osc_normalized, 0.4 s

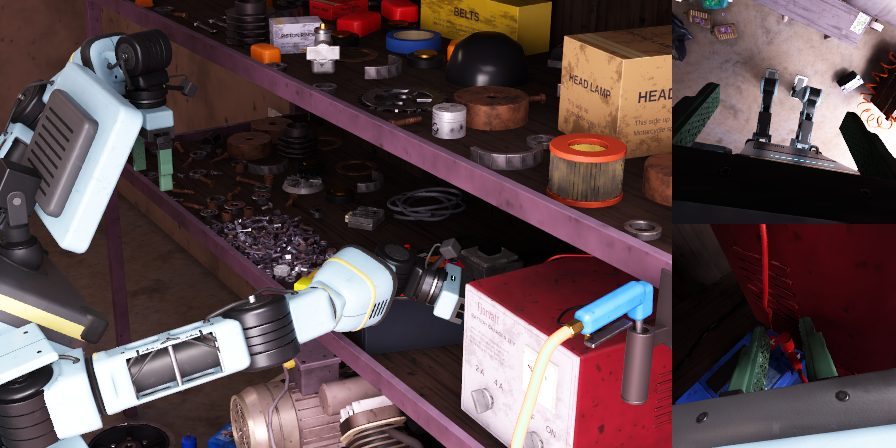R 859 -323 133, 74 -59 -33, -62 -78 -1, 28. L 422 108 329, -1 -1 -100, 0 -100 1, 110. Camera -207 -1604 977, 46 80 -38, 86 -50 -1

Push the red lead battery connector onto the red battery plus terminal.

[-0.027, 0.027, 0.097, 0.000, 0.000, 0.000, 0.49, 0.000, 0.000, 0.000, 0.000, 0.000, 0.000, -1.00]
